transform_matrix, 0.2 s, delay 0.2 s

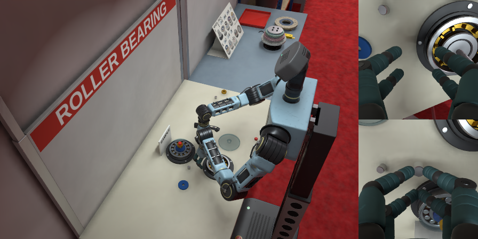R 460 -65 83, 1 0 -100, -8 100 0, 10, tips 19 -12 130, 19 14 130, -19 5 128, -19 -5 128. L 393 93 98, -1 1 -100, -63 -78 0, 44, tips 19 30 131, 19 -30 131, -19 -30 131, -19 30 131. Base. Camera 49 1047 1499, 31 -62 -72, -92 -40 -5
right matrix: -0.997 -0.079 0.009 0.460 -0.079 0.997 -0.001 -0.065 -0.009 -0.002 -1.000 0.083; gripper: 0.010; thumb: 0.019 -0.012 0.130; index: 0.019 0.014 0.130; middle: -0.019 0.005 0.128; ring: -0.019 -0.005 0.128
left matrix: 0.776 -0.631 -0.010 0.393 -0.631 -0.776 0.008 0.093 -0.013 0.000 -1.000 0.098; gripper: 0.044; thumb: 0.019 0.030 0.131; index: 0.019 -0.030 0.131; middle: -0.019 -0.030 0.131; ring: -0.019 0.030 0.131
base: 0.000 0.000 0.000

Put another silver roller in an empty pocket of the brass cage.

right matrix: -0.963 0.270 0.002 0.430 0.270 0.963 -0.002 -0.050 -0.003 -0.002 -1.000 0.093; gripper: 0.000; thumb: 0.019 0.001 0.124; index: 0.019 -0.008 0.119; middle: -0.019 -0.008 0.121; ring: -0.019 0.008 0.121
left matrix: 0.713 -0.702 0.003 0.468 -0.702 -0.712 0.007 0.114 -0.003 -0.007 -1.000 0.058; index: 0.019 -0.031 0.131; ring: -0.019 0.029 0.131
